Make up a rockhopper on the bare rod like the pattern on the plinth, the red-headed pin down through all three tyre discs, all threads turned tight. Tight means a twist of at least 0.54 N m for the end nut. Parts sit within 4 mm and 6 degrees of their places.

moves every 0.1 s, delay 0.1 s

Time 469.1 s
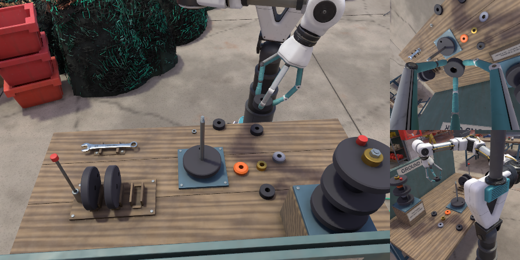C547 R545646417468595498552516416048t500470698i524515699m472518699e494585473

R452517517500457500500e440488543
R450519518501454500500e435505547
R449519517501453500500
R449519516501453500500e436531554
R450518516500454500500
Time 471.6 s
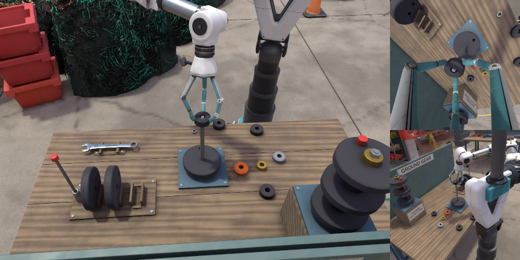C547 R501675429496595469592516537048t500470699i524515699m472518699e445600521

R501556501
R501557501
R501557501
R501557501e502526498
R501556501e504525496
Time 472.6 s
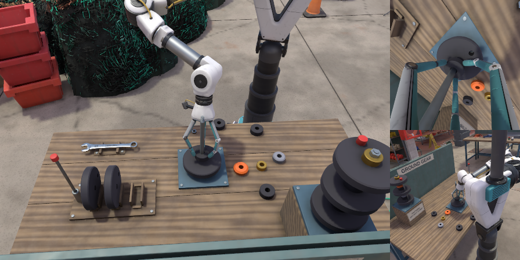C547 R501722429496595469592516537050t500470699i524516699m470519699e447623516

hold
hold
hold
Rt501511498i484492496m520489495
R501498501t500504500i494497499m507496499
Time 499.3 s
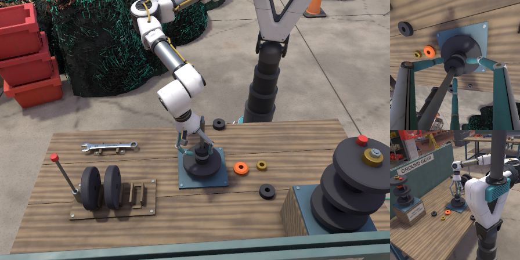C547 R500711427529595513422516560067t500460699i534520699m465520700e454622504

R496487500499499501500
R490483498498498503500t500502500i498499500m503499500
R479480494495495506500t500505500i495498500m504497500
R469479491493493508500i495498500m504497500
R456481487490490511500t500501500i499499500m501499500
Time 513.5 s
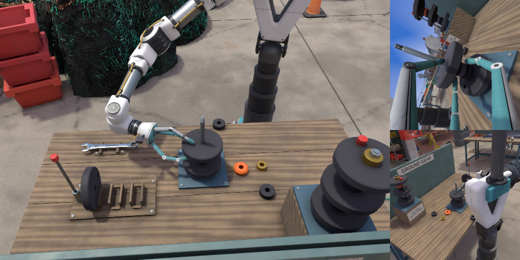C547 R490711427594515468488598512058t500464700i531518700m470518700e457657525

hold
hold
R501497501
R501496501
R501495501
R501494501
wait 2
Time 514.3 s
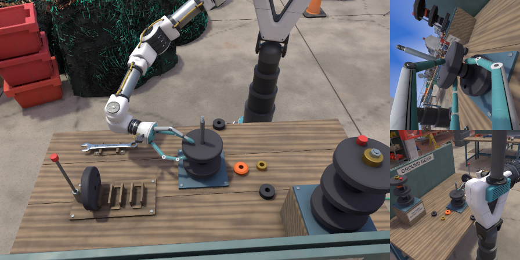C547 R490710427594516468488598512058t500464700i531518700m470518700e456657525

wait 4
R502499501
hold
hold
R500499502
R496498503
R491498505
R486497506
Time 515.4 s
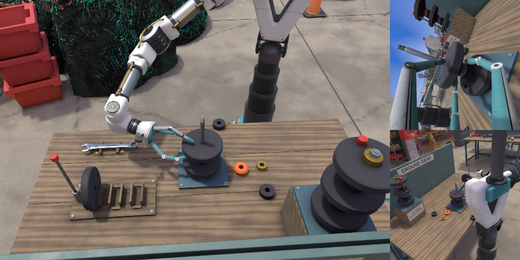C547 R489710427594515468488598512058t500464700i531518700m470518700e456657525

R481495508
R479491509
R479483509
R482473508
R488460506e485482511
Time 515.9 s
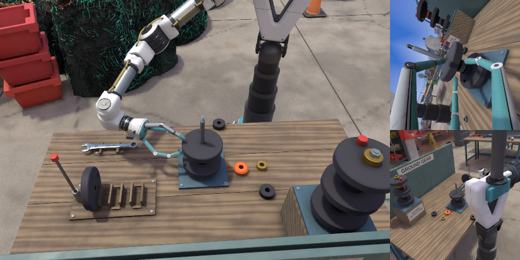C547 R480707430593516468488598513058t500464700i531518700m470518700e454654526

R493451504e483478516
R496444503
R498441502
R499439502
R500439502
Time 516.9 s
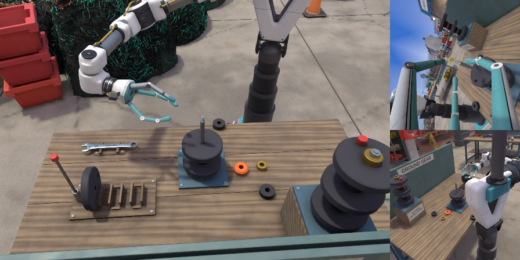C547 R476663432593516468488598513058t500464700i531518700m469518700e443637539

R501479501e498493499
R501489501
hold
hold
hold
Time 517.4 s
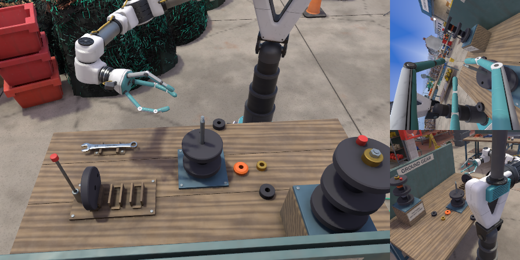C547 R475655432594516468488598513058t500464700i531518700m469518700e441633540

hold
B500500506
B499499517
B498498531
B498498543
B498498554
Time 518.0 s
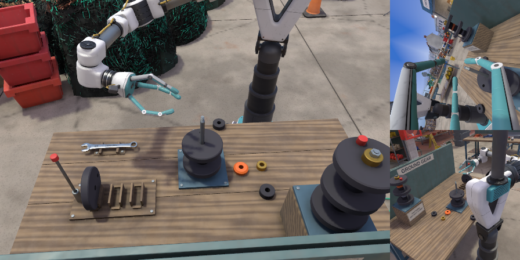C547 R482655426595515474487598512058t500464700i531518700m469518700e442633530

B497497563
B496497570
B496497576
B497496580
R502498501 B497496581
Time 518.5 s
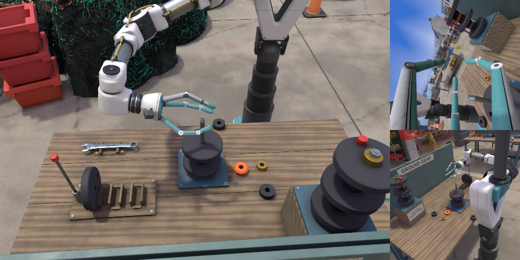C547 R510655410599515495485598509058t500464700i531518700m469518700e448633504

B497496580
B496497576
B496497571
B497497563
B498497554
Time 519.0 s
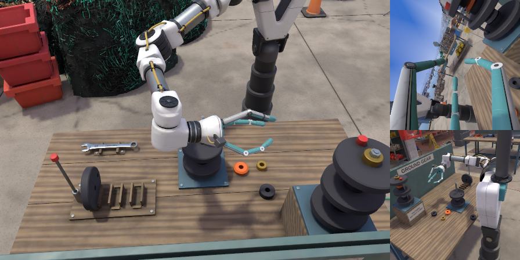C547 R554655396596516525483598504058t500464700i531518700m469518700e468633466

B498498543
B498499532
B499499519
hold
hold
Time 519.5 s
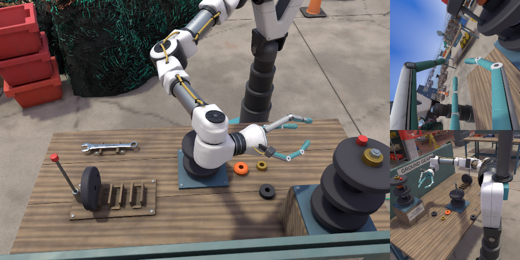C547 R572655395592516536483598502058t500464700i531518700m469518700e476633456

hold
hold
hold
R501500502e503506499
R501506502e505520500
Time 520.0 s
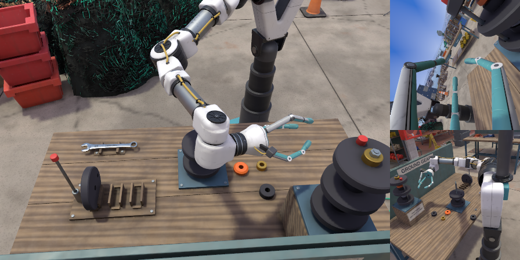C547 R572655395592516536483598502058t500464700i531518700m469518700e476633456

R501516502e507536501
R501526501e508547502
R500531501e509551502
R500527502e508546501
R500522502e507542501
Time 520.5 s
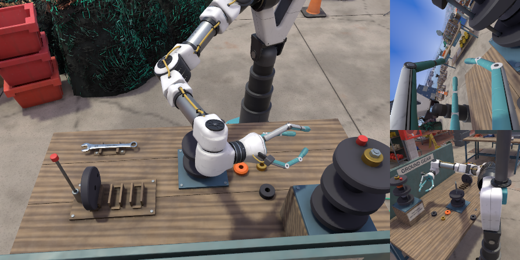C547 R572664395592516536483598502058t500464700i531518700m469518700e478647457

R501515502e506538500
Re505529499
R501501502
hold
hold
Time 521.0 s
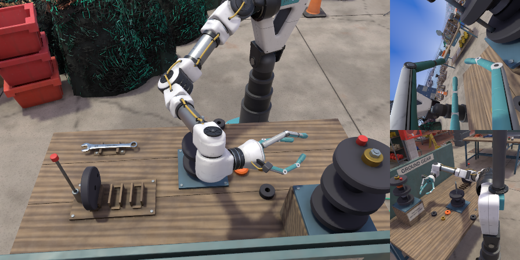C547 R572669395592516536483598502058t500464700i531518700m469518700e479661458

hold
hold
R501494501
R501488502
R501481502
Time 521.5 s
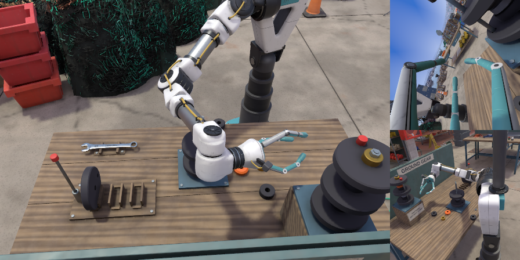C547 R572668395592516536483598502058t500464700i531518700m469518700e479661458

R500478502
R500478502
R500481501
R501487501
hold
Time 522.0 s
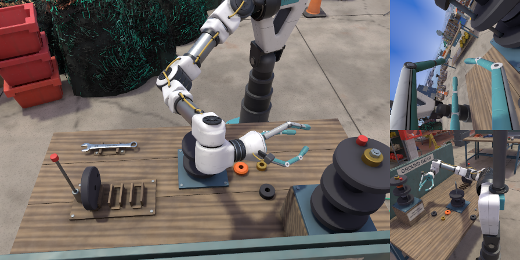C547 R572661395592516536483598502058t500464700i531518700m469518700e478659457

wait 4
R501499502
R501500502
hold
hold
hold
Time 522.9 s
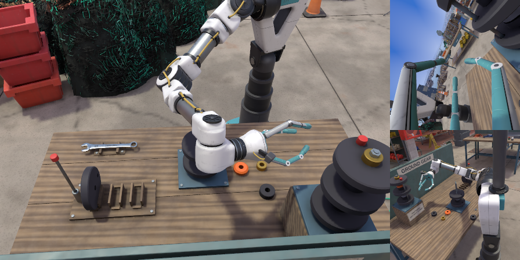C547 R572660395592516536483598502058t500464700i531518700m469518700e479658457

R501497501
R501492502e506500499
R501483502e508495500
R501474503e510489500
R501469503e510483499
R501468502e510480499
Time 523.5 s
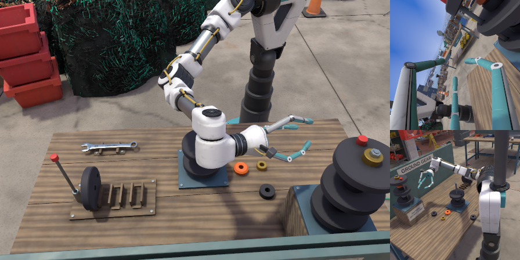C547 R572653395592515536483599502058t500464700i531518700m469518700e481655457

R501472501e509479499
R500478501e509481500
Re508489500
R501496501
hold
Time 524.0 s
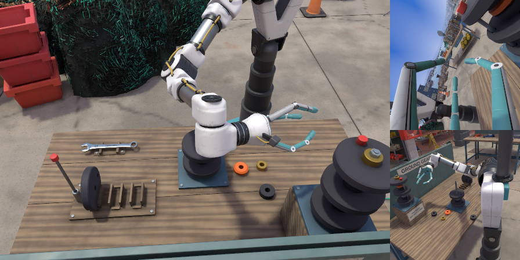C547 R572645395592516536483598502058t500464700i531518700m469518700e483649457

hold
hold
hold
B500500497
B501501489
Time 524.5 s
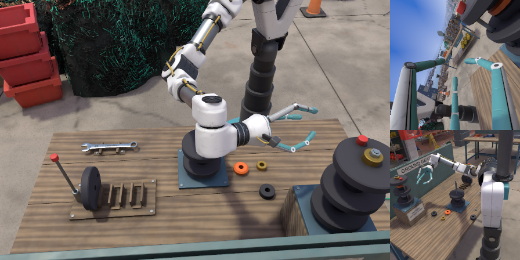C547 R572645395592516536483598502058t500464700i531518700m469518700e484649457

B502501477
B502502463
B502502451
B503503441
B504503433
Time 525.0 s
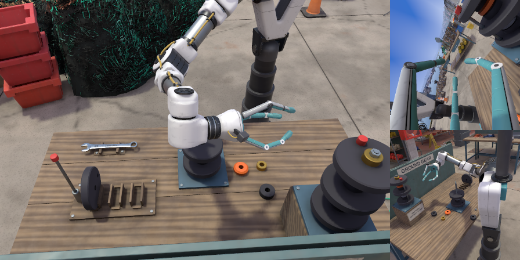C547 R554645396596516525483598504058t500464700i531518700m469518700e476649467

B504503427
B504503422
B504504419
R501498502 B504504419
B504504422
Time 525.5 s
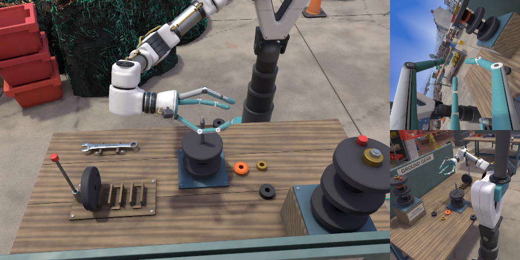C547 R510645409599515495485598509058t500464700i531518700m469518700e456649503

B504503426
B504503433
B504503441
B503503451
B502502462
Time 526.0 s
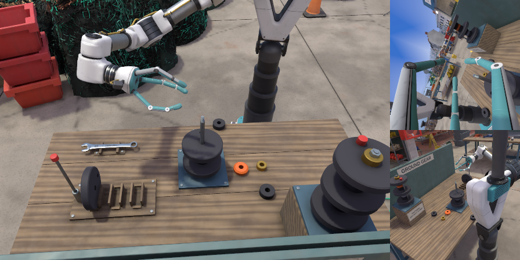C547 R483645426595515474487598512058t500464700i531518700m469518700e450649527

B501501475
B500500488
hold
hold
hold
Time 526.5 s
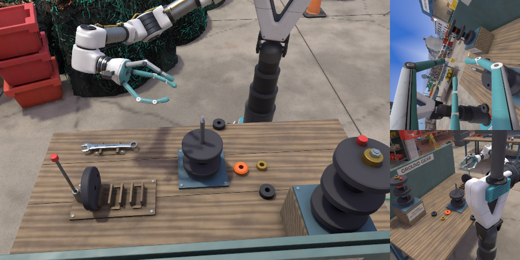C547 R476645432593516468488598512058t500464700i531518700m469518700e449649537

R504501499498498502500t500496500i504502500m496502500
R507504495495495505500t500495500i505503500m495502500
R512509488491491509500
R517514482486487513500m498501500
R524520476481482518500
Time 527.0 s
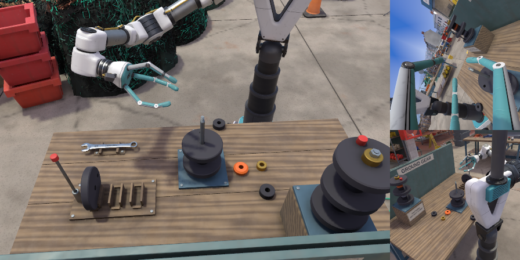C547 R479649429595521475479598502068t500459700i535520700m465520700e451649529

R529524471477478522500e519485442
R533527468475475526500e517474443
R534528467474474527500e516469449
R535529469474473527500e516470455
R537531470474472527500e521479459
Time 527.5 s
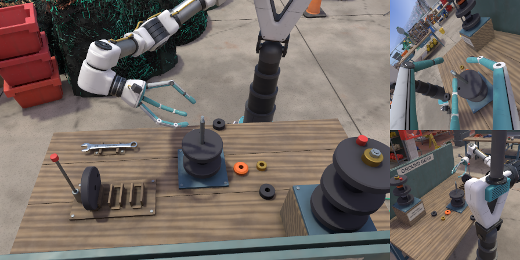C547 R490661418589546494456581461068t500459700i535520700m465520700e457642510

R542534471476471528500e526488462
R547536473478470529500e530496465
R552539476480470529500e531500466
R556541478482469530500
R558543479483469530500
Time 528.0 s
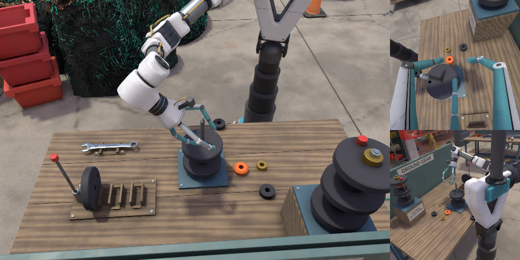C547 R509682405558581509460537416068t500459700i535520700m465520700e471638490

R560544480484468530500
R561545483485468528500
R562546487486467526500
R563547491488466523500
R564548495491465521500
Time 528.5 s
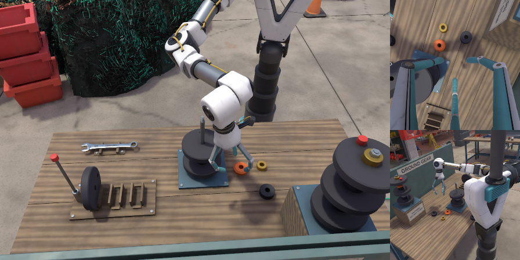C547 R530701398519598508493509401068t500459700i535521700m465520700e486641481

R565548499494465518500e551510480
R563546502496466516500e552509483
R556541503497469514500e548508487
R547534503497474511500e543508490
R535525503498481508500
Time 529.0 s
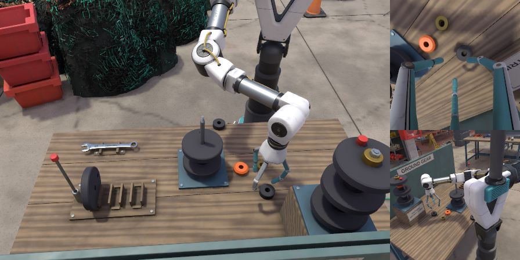C547 R554721397491600502541506409068t500459700i535521700m465520700e508645473

R523516502499487505500
R512508502
hold
hold
R501499501
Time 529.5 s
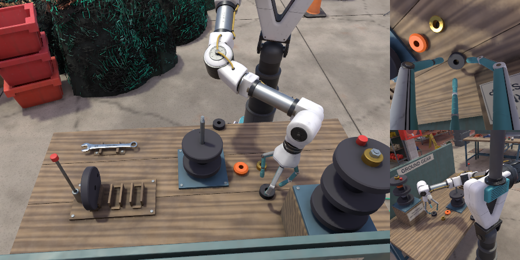C547 R561727398484599499554508416068t500459700i535521700m465520700e517647471

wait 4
R500499501
hold
hold
R501503501
R501508501
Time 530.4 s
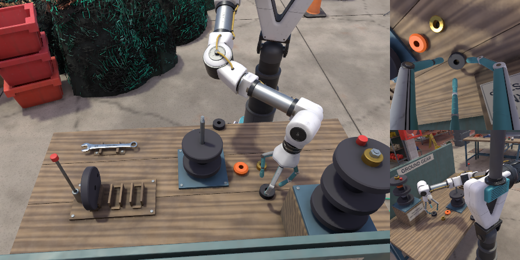C547 R561728398485599499554508416068t500459700i535521700m465520700e517647471

R501516502
R501522501499500501500
R501524501
R500521501
R501515501
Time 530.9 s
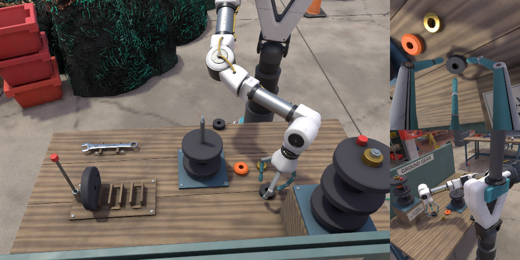C547 R561736398484599499554508416068t500459700i535521700m465520700e519650472

R501509501
hold
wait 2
Rt500503500i498498500m503499500
Rt500505500i496497500m505497500
R501500501t500505500i496497500
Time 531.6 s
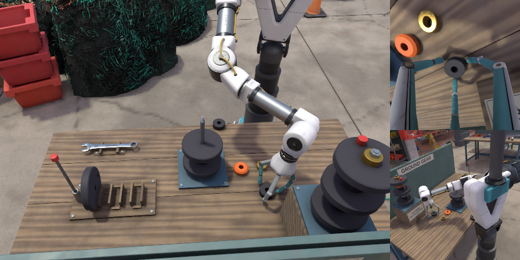C547 R561739398484599499554508416068t500460700i535520700m465520700e520652473

Rt500505500i495498500m505497500
Rt500506500i495498500m505497500
Rt500506500i495498500m505497500
Rt500501500i495497500m500500499
Rt500505499i495497499m506497499
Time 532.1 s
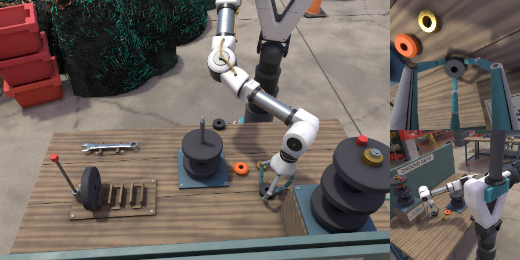C547 R561739398484599499554508416053t500468700i529517700m471517700e520652473

Rt500512497i486492496m515491496
Rt500519495i479487493m524486493
Rt500519494i477486492m524486492
Rt500518495
hold
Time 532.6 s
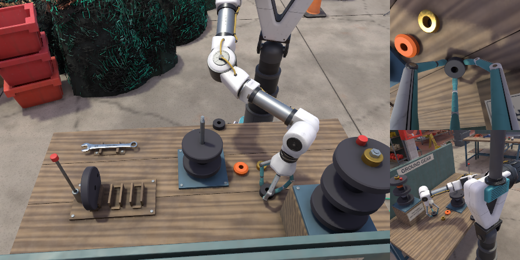C547 R561739398484599499554508416049t500470699i527516699m473516699e520652473

hold
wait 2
R500496501
R499492501500499500500
R496483503500495500500
R491473506500490500500
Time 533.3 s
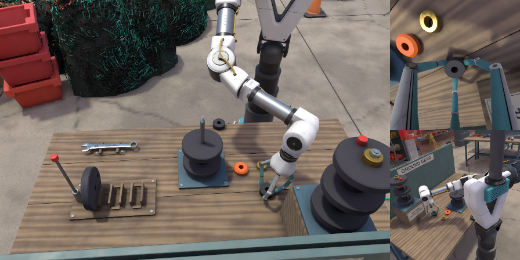C547 R561737398484599498555508417048t500471698i526516699m473516699e519652473

R483460510500483500500e461483501
R475450514500477500500e450477503
R467442518500469500500
R462438521501464500500
R459436522501460500500
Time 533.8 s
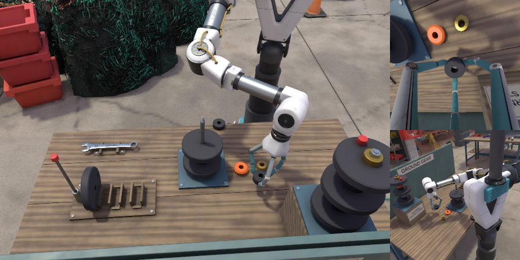C547 R551719403485599493578507438048t500471698i526516699m473516699e502645475

R459434521501459500500
R461433520501459500500
R462432520501459501500
R464432519501459501500e455459525
R464433519501459501500
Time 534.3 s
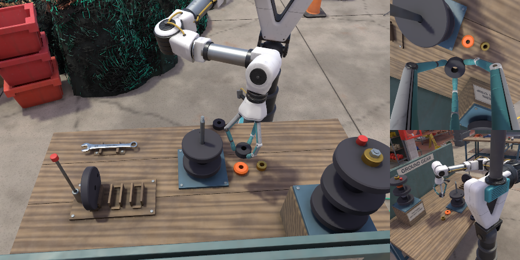C547 R532688412493599485600508501048t500471698i527516699m473516699e472627486

R462437520501460500500
R459444521501460500500
R454456523501460500500
R451467524500461501500
R453481523500466500500t500516497m524487493
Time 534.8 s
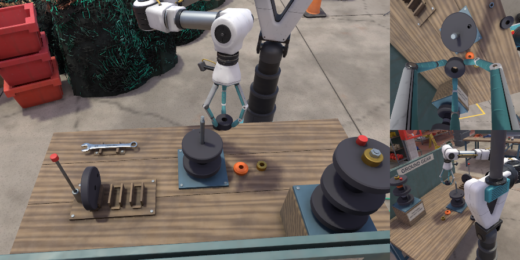C547 R514666421502599484581508557048t500471698i526516699m473516699e456615502

R458491521500471500500
R469498516501479500500
R479500511501486501500
R490500506
R497499503500497501500
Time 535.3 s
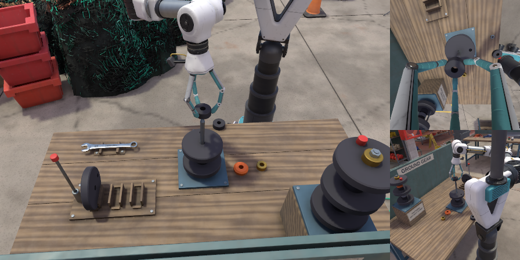C547 R500664427507599486560507579048t500470699i527516699m473516699e449614513

hold
hold
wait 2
R502500500i477488493
R503501500
R504505500
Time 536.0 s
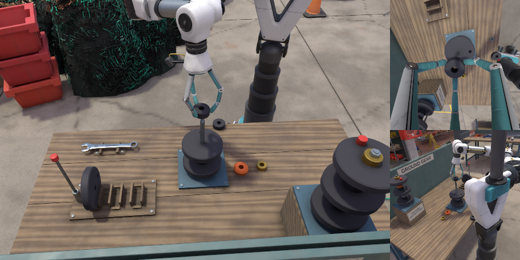C547 R500664427506599486560508580048t500470699i527516699m473516699e448614513

R504508500
R503513501
R502516501e498505505
R501524502
R501531501
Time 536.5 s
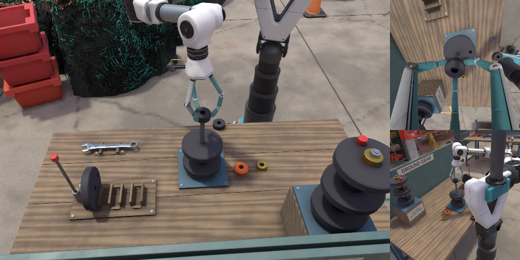C547 R501671427506599486560508580048t500471699i526516699m473516699e448616514

R501541501
R502548500
R502551501
R502549501
R502540501t500517496i478486493m524488493
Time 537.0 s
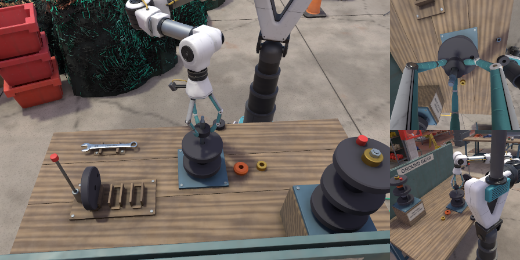C547 R501691427506599486560507580049t500470699i526517699m473516699e449625516

R501530501
R501519501
R501510501
hold
hold
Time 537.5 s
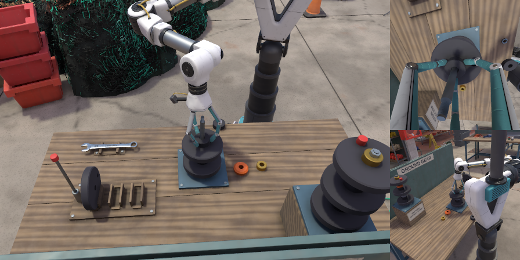C547 R501700427506599486560508580049t500470699i527516699m473517699e449629516

Rm524486493
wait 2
Rt500508498i488493497m512493497
Rt500501500i500500501m501500500
Rt500499500i501500500m499501500
Rt500499500i501501500m499501500
Rt500498500i501501500m499501500
Rt500498500i502501500m498501500
Rt500492500i506503500m494503500
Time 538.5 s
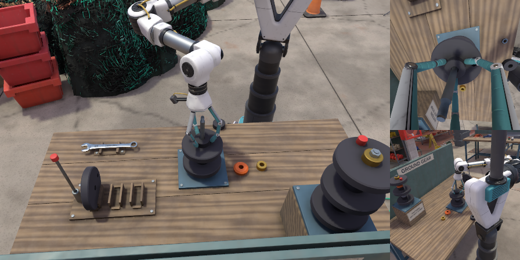C547 R501700427506599486560508580055t500467699i529518700m470518700e449629516

Rt500493500
hold
Ri504502500m499500500
hold
Ri504501500
Ri503501500
Ri503501500
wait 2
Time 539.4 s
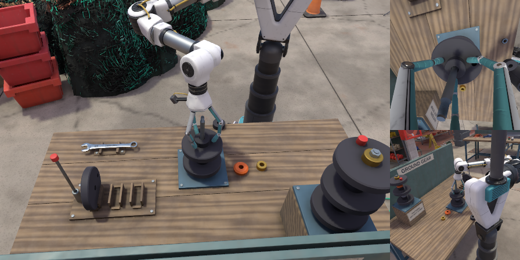C547 R501700427506599486560508580068t500460699i536521699m465520700e449629516

R502495500
R502491500
R506482500500501500500i500500501e499491497
R512475500500502500500t500498500i499500500m499501500
R522469500500504500500
R531467498500505500500
